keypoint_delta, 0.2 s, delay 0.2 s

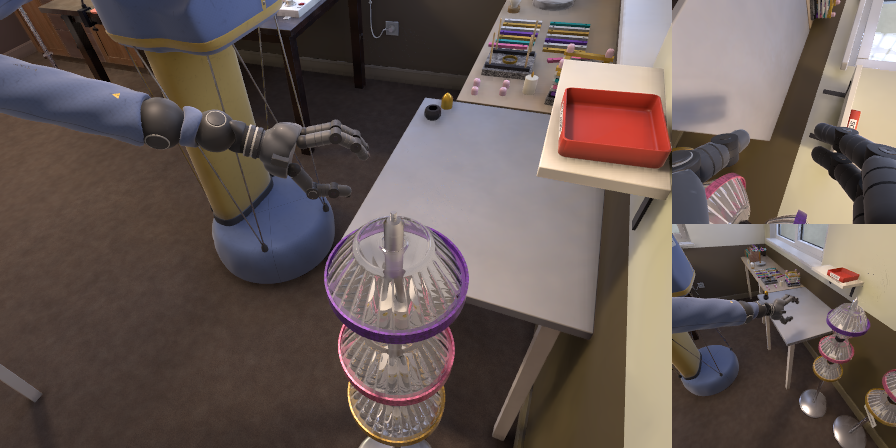R -27 535 668, 92 40 -4, 40 -91 12, 75, tips 0 -52 176, 15 45 178, -15 45 178. Base. Camera 1500, -7 71 70, 99 10 0

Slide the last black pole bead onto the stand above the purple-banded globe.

R543499551472521527483552555t500506500i500496500m500495500 B500500500
